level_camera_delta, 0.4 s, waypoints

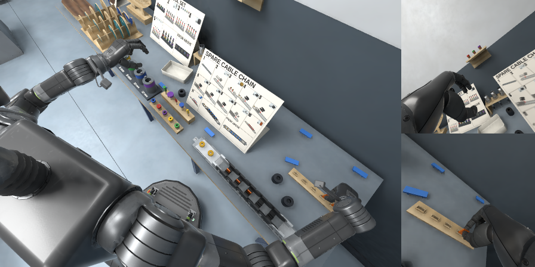R 469 756 114, 0 100 0, 77 0 64, 0, tips 15 40 124, 16 54 126, 6 44 67, -10 40 59, -21 40 54. L -246 487 594, 50 71 50, -50 71 -50, 41, tips 15 -19 124, 24 -75 125, 6 -74 125, -10 -40 66, -22 -39 59. Base. Camera 817, -3 88 46, 100 3 0

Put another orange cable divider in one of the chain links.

R365453458502499498500t501506498i501494497m500501497r499502498l500501499 L499500499500500500501t500500500m500499500r500500499l500500500 B500500500
